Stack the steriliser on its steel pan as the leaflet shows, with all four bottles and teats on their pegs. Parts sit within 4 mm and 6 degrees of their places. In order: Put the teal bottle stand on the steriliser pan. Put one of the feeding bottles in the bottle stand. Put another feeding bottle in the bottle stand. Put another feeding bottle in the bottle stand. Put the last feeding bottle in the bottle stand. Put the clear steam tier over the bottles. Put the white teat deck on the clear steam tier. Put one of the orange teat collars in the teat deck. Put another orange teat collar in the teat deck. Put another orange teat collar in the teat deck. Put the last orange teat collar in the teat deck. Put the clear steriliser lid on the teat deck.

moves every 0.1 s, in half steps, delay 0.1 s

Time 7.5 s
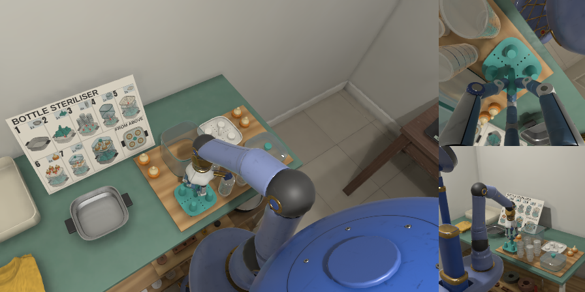C555 R522754374500600500437500422009t500486646i512507646m490505646e561644320

R457454488500502500500
R434454484t500522487i472483478m526485479
R417462479t500525484i469482474m529484475
R405468477500502500500t500527482i467480470m531482471
R399472474499504501500
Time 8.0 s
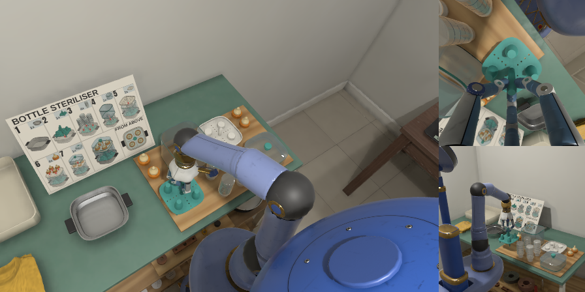C555 R509744371500600501436501423009t500487646i511507646m491505646e560644319

R399476474i467480471m531482472
R399478474499502501500
R398482473499502501500e429518493
R398486473499504501500
R396490472
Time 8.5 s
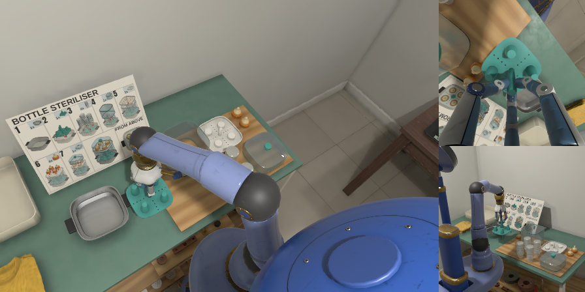C555 R479737363501600500434500425009t500487645i511506646m491505646e544647318

R397494475
R399496474500502503500
R399500474500504503500
R410504478
R427510483
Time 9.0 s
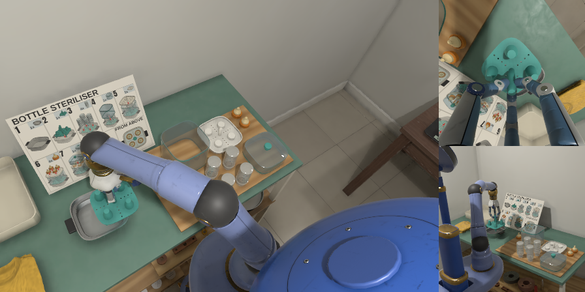C555 R453737356501600500432500426009t500487645i511506646m491505646e524656317

R448514489
R471518493
R486516498
R494512500500502500500
hold
